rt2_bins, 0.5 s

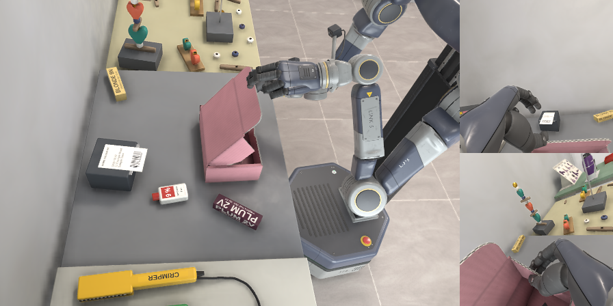R 528 -117 132, 91 18 -37, 17 -98 -6, 0, tips 14 37 124, 23 50 125, 5 51 125, -10 43 56, -22 42 51. L 517 26 300, 60 -36 -71, -80 -23 -55, 43, tips 15 -18 124, 24 -76 125, 6 -76 126, -10 -41 66, -21 -39 60. Base. Camera 788 624 888, -21 -56 -80, -97 22 10

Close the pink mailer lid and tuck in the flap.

0 128 128 128 128 128 128 255 128 128 128 128 128 128 128 128 128 128 128 128 128 128 128 147 68 131 186 132 83 142 128 128 128 128 128 128 128 128 128 128 128 128 128 128 128 128 128 128
